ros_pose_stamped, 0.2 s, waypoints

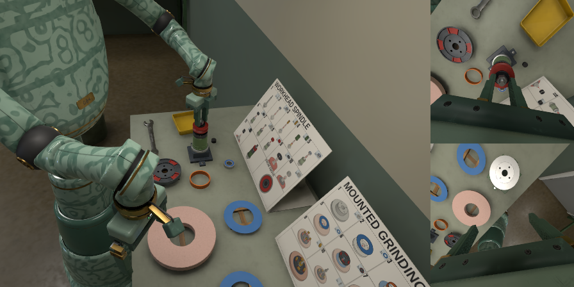R 468 -238 278, 0 0 -100, 0 -100 0, 110. L 344 297 173, 0 1 -100, 28 96 1, 28. Base. Camera 684 -469 811, -25 70 -67, 92 39 6
right_pose: {position: {x: 0.4685, y: -0.2385, z: 0.2784}, orientation: {x: -1.000, y: 0.000, z: 0.000, w: 0.000}}
right_gripper: {position: 0.1100}
left_pose: {position: {x: 0.3444, y: 0.2968, z: 0.1728}, orientation: {x: -0.141, y: -0.990, z: -0.004, w: 0.002}}
left_gripper: {position: 0.0283}
base: {forward: 0.0000, left: 0.0000, turn_left: 0.000}

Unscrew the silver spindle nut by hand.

right_pose: {position: {x: 0.4686, y: -0.2385, z: 0.2784}, orientation: {x: -1.000, y: 0.000, z: 0.000, w: 0.000}}
left_pose: {position: {x: 0.3435, y: 0.2960, z: 0.1724}, orientation: {x: -0.377, y: -0.926, z: -0.004, w: 0.001}}
